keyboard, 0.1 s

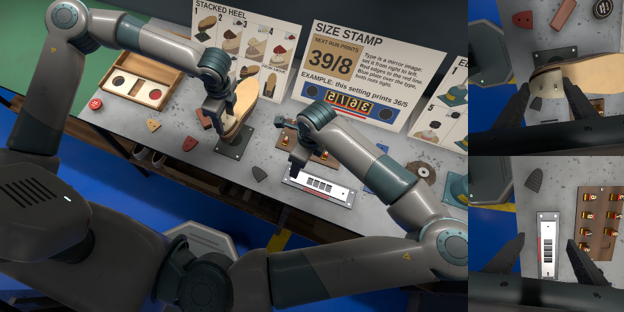R 145 831 336, 0 100 0, 55 0 84, 80. L -87 795 469, 0 100 0, 41 0 91, 63. Camera 991, -7 91 40, 100 7 0

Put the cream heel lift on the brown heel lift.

L> f1 x11
